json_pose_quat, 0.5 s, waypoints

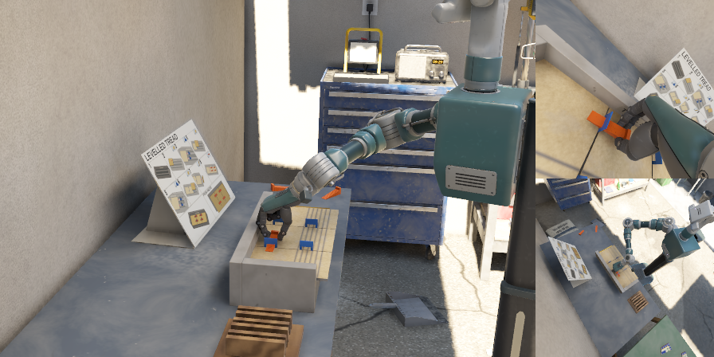R 531 13 96, 9 -9 -99, 96 27 7, 14, tips 15 31 124, 23 59 126, 7 60 125, -10 42 56, -22 42 51. Base. Camera -201 1485 809, 43 -84 -32, -89 -46 1
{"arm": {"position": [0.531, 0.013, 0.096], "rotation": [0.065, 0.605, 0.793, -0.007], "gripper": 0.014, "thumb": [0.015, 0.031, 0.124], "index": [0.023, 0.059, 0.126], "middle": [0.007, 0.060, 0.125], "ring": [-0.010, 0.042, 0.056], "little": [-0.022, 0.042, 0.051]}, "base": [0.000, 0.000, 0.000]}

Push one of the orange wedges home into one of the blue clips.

{"arm": {"position": [0.529, 0.022, 0.096], "rotation": [0.064, 0.601, 0.797, -0.006], "gripper": 0.000, "thumb": [0.018, 0.053, 0.116], "index": [0.021, 0.046, 0.121], "middle": [0.006, 0.052, 0.122], "ring": [-0.010, 0.043, 0.055]}}
